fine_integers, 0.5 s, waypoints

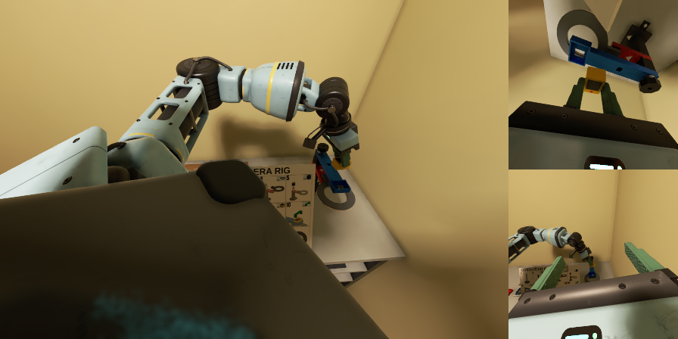R 379 -63 1372, 52 85 -7, 84 -50 20, 110. L 554 262 1066, 40 -21 -89, 39 92 -4, 31. Base. Head 57 43. Camera 112 69 1399, 39 61 -69, 84 -54 0
37922,-6331,137168,-16129,-11283,-16880,11000,55449,26171,106588,5298,26390,-1771,3072,0,0,0,10017,7557

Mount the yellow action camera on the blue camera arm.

37919,-6303,137130,-16137,-11284,-16872,11000,53216,22531,103151,6660,26322,-1476,0,3,7,1,9996,7554
